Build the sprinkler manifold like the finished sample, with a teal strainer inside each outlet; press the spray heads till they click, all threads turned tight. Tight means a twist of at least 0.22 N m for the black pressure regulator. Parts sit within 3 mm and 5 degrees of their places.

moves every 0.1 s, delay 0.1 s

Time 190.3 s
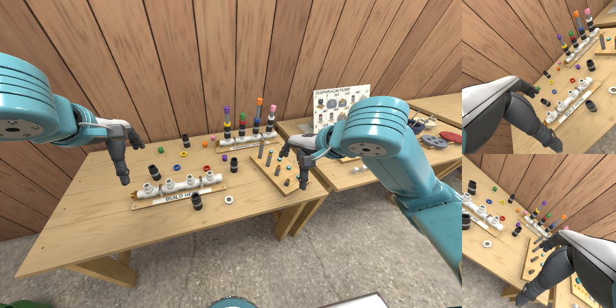C544 R542582318500600500484500599096t515488623i521606624m504606625e603577285 L440567313499600500516500401096t515512623i521394624m504394625e378538262

hold
R501500502500498500500
R502500505500496500500e508494496
R503500507500495500500e512491495
R502500507500494500500e512490495
R502500506500495500500e509493496
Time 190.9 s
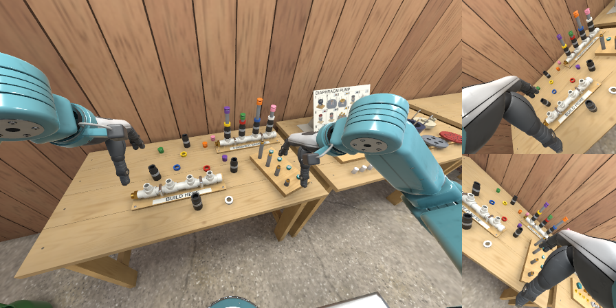C544 R543582321500600500478500598096t515488623i521606624m504606625e606575284 L440567313499600500516500401096t515512623i521394624m504394625e378538262

hold
hold
hold
R499497499e500497499 L500497500e501502501
R499490499e500490498 L500490499e503503502
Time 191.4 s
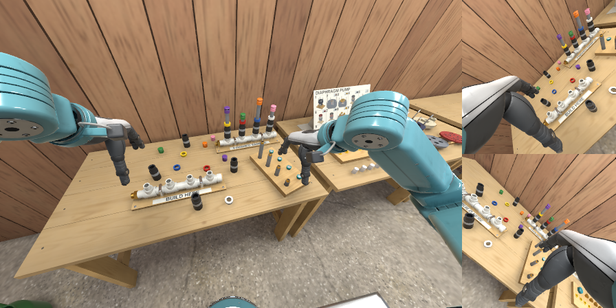C544 R543581322500600500475500597096t515488623i521606624m504606625e608573283 L440567313499600500516500401096t515512623i521394624m504394625e378538262

R500481499501500500500e500482497 L500482499e505500502
R500475499e500477498 L500476499e507496503
R500473500e498476499 L500473500e508493503
R500476501e498477498 L500475501e507491502
R500479501e499478497 L500478501e507491501
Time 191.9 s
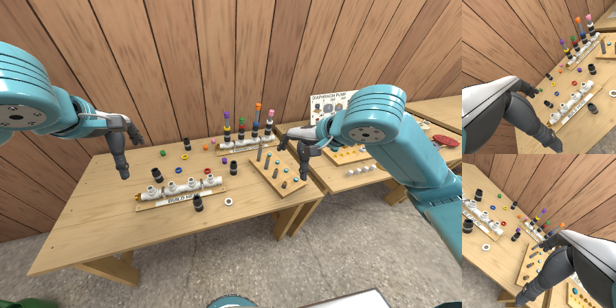C544 R542579324500600501475499597096t515488623i521606624m504606625e607574285 L440565316499600500516500401096t515512623i521394624m504394625e381547266

R500482500e500480496 L500482500e507494501
R500488500e501483493 L500488501e506498499
L500496501e505504500
hold
hold
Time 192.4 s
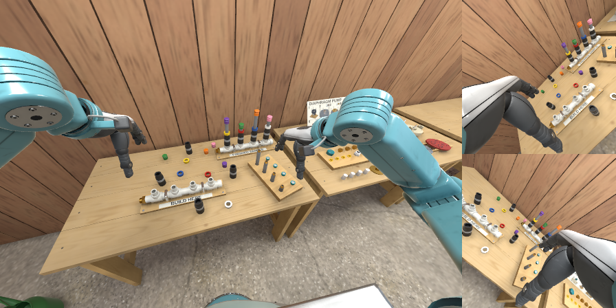C544 R542582327500600500475500597096t515488623i521606624m504606625e607573285 L439568318499600500516500401096t515512623i521394624m504394625e384554269

hold
hold
R503504503t500504501i500497501m500496500e506497496
R506511507t500509501i500491501m500491500e510497491
R512521513499500500500t500510501i500489501m500488500e514501485
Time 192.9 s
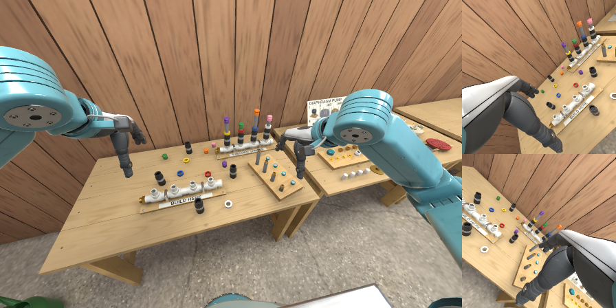C544 R543583328500600501475500597096t515490624i521604625m504604625e608573285 L439567318499600500516500401096t515512623i521394624m504394625e384554269

R516530518t500512500i500488500m500488500
R519537522500499500500t500512500i500489500m500488500
R521541525t500512500i500489500m500488500
R523542526501498500500t500513500i500489500m500488500
R523542526t500502500i500501500m500500499
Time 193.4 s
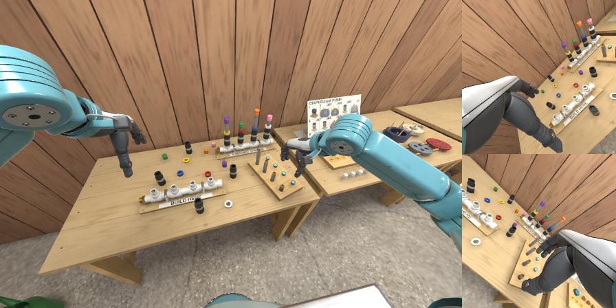C544 R552601338500600499474501596060t515509624i521584626m504584625e615574275 L439567318499600500516500401096t515512623i521394624m504394625e384554269

R523542526500499501500t501515498i500492499m500496499
R522543525500498501500t499500500i500497500m500497500
R522543525t500503500i500495500
R522543525501499500500
R522543526500499500500t502522496i500486498m500494499
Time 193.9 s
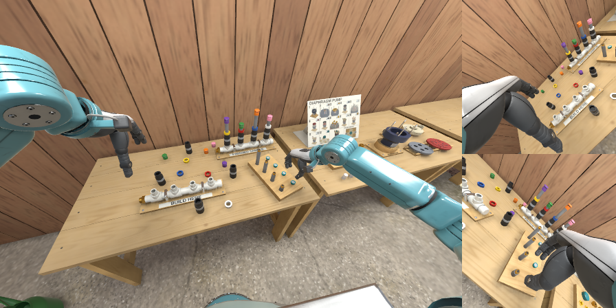C544 R565624352499600499471500596047t515517624i521578626m504579625e615579270 L439567318499600500516500401096t515512623i521394624m504394625e384554269

R522542526500498500500t500501500i500499500m500498500
R522542526
R521542525501499500500
R519540523
R515537519501499499500t500498500
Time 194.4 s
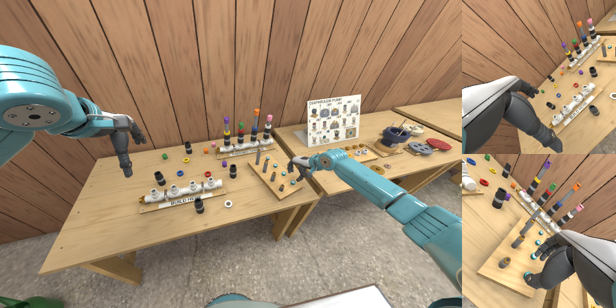C544 R577647365499600499468501595042t515519624i521576625m504576625e607585275 L439567318499600500516500401096t515512623i521394624m504394625e384554269

R509528512
R503518506
R501509502500500500500
hold
hold
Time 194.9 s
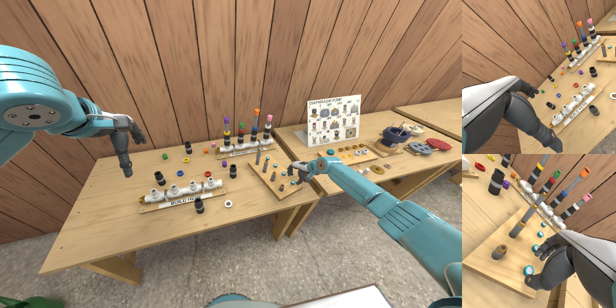C544 R581658370500600499467501594044t515518624i521576626m504576625e599589280 L439567318499600500516500401096t515512623i521394624m504394625e384554269

hold
hold
R500504501t500505500i500495500m500495500
R501509501
R502515502i500495500m500495500
R503517502501500500500t500504500i500494500m500495500
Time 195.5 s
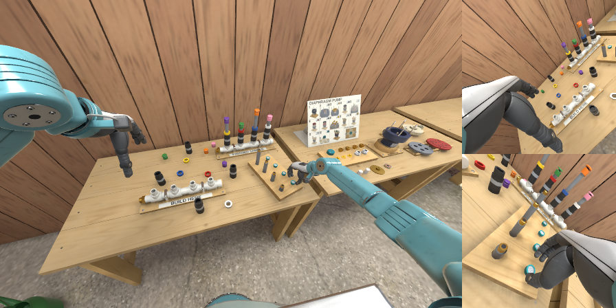C544 R581661370500600499467500595036t515521624i521572626m504572625e598589280 L439567318499600500516500401096t515512623i521394624m504394625e384554269

R502515501i500495500m500495500
R501510500t500503500i500494500m500495500
R500505500t500504500i500494500m500495500
Rt500504500i500494500m500495500
Rt500504500i500494500m500495500
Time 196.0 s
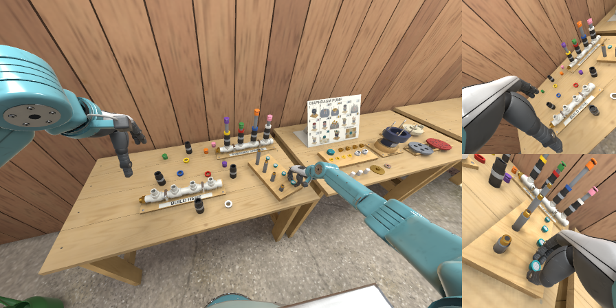C544 R582666370500600500467500595023t515526624i521563626m504565625e594591282 L439567318499600500516500401096t515512623i521394624m504394625e384554269

Rt500504500i500494500m500495500
Rt500499500i500499499m500495500
Ri500500499m500495500
Rt500506499i500495499m500500499
Rt501512498i500492499m500500499
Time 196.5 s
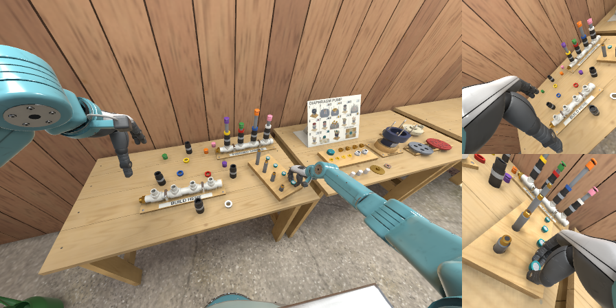C544 R582666370500600500467500595019t515525625i521560625m504558626e594591282 L439567318499600500516500401096t515512623i521394624m504394625e384554269

hold
Ri499493498m500498499
R500499500t501509498i499492497m500497499
R500493500
R500484500
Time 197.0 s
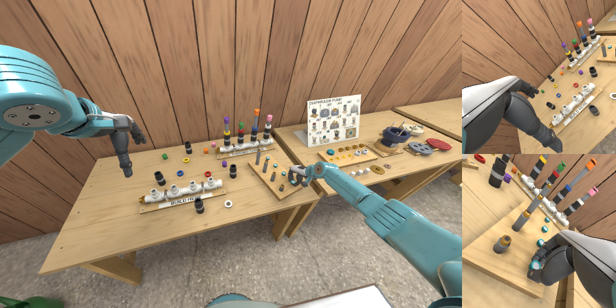C544 R582666370500600500467500595016t515528625i521559626m504560625e594591282 L439567318499600500516500401096t515512623i521394624m504394625e384554269

R501474500
R500470500t501510497
R500474500
R500483500t501511497i499492497
R500492500
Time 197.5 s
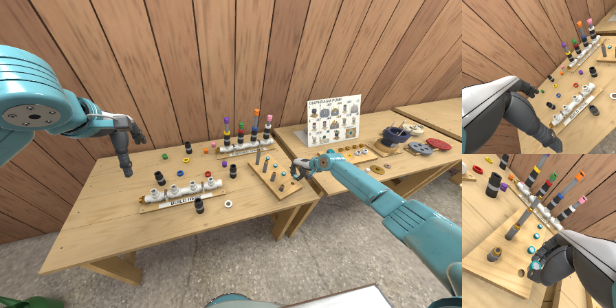C544 R582653370500600500467500595016t515528624i522559626m504560625e601588280 L439567318499600500516500401096t515512623i521394624m504394625e384554269

R500497500
Ri499491497
hold
Rt502512497 B501500500
B507501502
B520502505
